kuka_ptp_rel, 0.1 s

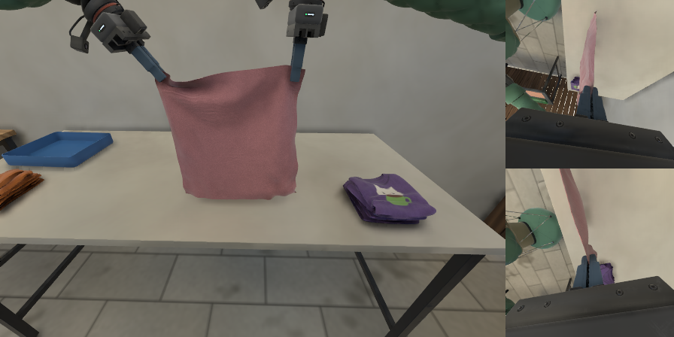R joints 121 40 -86 105 -60 103 -17, 649 -118 378, 2 5 -100, 100 -5 1, 2. L joints 139 54 -114 107 145 -71 133, 663 188 379, -1 -59 -81, 100 -5 2, 2. Torso joints 461. Base. Camera 149 -3 443, 85 -3 -53, -4 -100 0

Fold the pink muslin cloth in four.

R: PTP_REL {A1 -0.33, A2 -0.63, A3 -0.28, A4 -1.52, A5 -1.47, A6 0.44, A7 -1.22}
R: GRIP(0.0)
L: PTP_REL {A1 -1.08, A2 -0.79, A3 0.41, A4 -1.71, A5 -0.24, A6 -0.08, A7 -1.06}
L: GRIP(0.0)
